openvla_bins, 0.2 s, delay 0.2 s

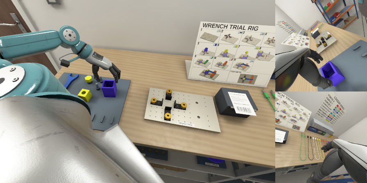R 549 96 146, 0 64 77, 76 -49 41, 96, tips 15 -12 123, 21 106 124, 4 106 125. L -141 -57 586, 4 65 76, -100 0 4, 70, tips 15 -4 125, 24 -90 126, 6 -89 126. Base. Head 50 50. Camera 518, 0 -65 -76

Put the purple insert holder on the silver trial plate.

128 128 128 128 128 128 255 128 128 128 128 128 128 128 128 128 129 132 132 128 129 129 187 128 128 128 128 128 128 128 128 128 128 128 128 128 128
